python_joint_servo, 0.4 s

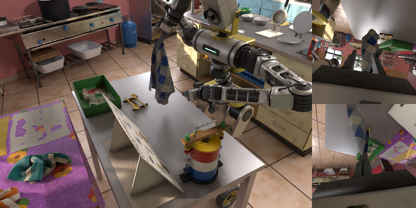R joints 147 22 -103 108 -59 105 -51, 340 -116 378, 29 -39 -87, 80 61 0, 2. L joints 93 70 -106 132 142 -36 -71, 298 70 185, -10 -89 -44, 99 -11 0, 44. Torso joints 425. Base. Camera 920 800 757, -43 -71 -56, -84 53 -4
right.servo_j([2.562, 0.383, -1.790, 1.892, -1.038, 1.833, -0.892])
right.gripper.move(0.002)
left.servo_j([1.627, 1.227, -1.846, 2.297, 2.475, -0.634, -1.236])
left.gripper.move(0.044)
torso.move(0.425)
base.move(0.000, 0.000, 0.000)

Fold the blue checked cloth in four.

right.servo_j([2.562, 0.383, -1.790, 1.893, -1.039, 1.832, -0.893])
right.gripper.move(0.001)
